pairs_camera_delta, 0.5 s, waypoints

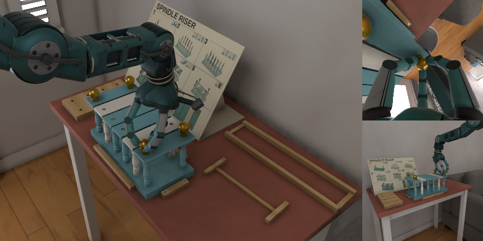R -83 50 900, -28 93 26, -50 9 -86, 23, tips 0 -21 152, 17 10 152, -17 10 152. Base. Camera 763, 1 -78 -62

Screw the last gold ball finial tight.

position x=-1 y=+0 z=+1 rotation rx=+0.1 ry=-9.5 rz=-7.5 grip=+3 thumb thumb_x=+0 thumb_y=-1 thumb_z=+0 index index_x=+1 index_y=+1 index_z=+0 middle middle_x=-1 middle_y=+1 middle_z=+0
